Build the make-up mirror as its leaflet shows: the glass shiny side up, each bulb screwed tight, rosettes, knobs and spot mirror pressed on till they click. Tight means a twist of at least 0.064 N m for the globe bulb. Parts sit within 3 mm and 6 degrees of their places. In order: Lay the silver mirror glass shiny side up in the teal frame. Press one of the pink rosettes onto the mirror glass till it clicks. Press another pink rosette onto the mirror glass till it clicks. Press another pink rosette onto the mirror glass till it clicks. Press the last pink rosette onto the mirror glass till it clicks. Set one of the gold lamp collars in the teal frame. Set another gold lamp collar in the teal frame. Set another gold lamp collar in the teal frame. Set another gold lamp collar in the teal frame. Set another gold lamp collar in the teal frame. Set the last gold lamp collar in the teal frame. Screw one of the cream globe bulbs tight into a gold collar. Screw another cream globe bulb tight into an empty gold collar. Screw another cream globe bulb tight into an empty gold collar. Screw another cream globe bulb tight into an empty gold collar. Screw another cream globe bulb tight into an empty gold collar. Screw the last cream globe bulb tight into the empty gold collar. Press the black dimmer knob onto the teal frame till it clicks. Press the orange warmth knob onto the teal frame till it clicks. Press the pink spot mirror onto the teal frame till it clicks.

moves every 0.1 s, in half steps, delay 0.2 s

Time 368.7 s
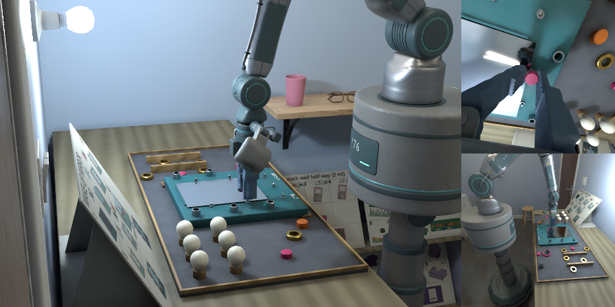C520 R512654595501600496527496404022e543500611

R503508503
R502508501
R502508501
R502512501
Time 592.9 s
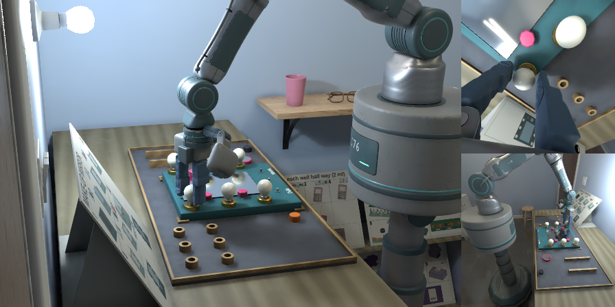C520 R482653586500600500574499433045e535513609

R502496517501418498484
R497498510500452500500
R495498506500484500500
R500498503
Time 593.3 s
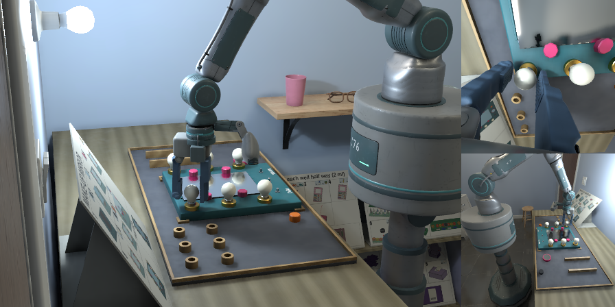C520 R483653590501600500600499493040e535511611

hold
hold
hold
R501498498500526500500
R499498494500556500500
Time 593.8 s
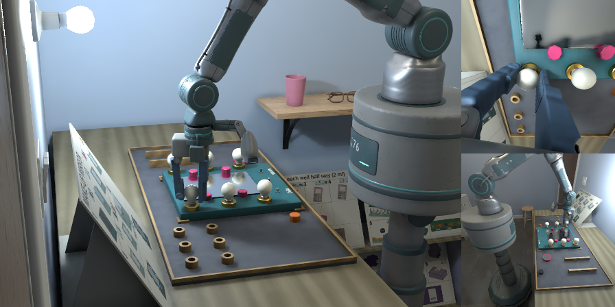C520 R483653590501600499600499496032e535512611

R499498492500580500500
R496498489500596500500
R494498492498604499500
R491498492497604500500
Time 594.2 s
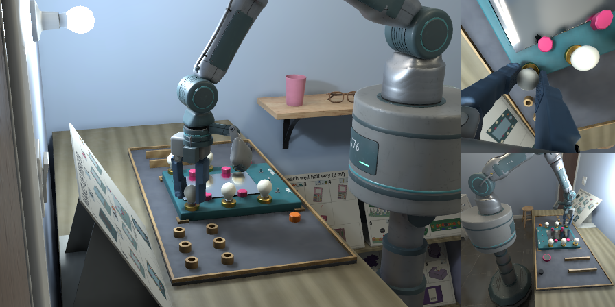C520 R482653588501600501587500451032e535513610

R491498495499604502500
R490498497499604502500
R489498501499604502500
R489498504499604502500
